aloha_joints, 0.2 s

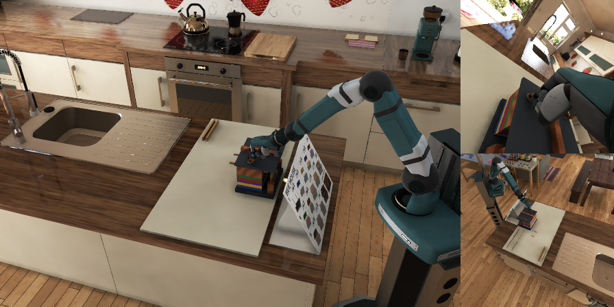R joints 51 29 111 -10 0, 452 -463 189, 13 -16 -98, 61 -76 21, 0, tips 21 44 80, 17 50 125, 6 44 74. Torso joints 768. Base. Camera 962 814 1227, -24 -77 -59, -95 31 -2
[0.893, 0.510, 1.946, -0.174, 0.002, 0.00, 0.021, 0.044, 0.080, 0.017, 0.050, 0.125, 0.006, 0.044, 0.074, 0.768, 0.000, 0.000, 0.000]

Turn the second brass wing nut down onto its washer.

[0.868, 0.528, 1.912, -0.150, -0.002, 0.00, 0.021, 0.044, 0.080, 0.016, 0.052, 0.125, 0.006, 0.043, 0.075, 0.768, 0.000, 0.000, 0.001]
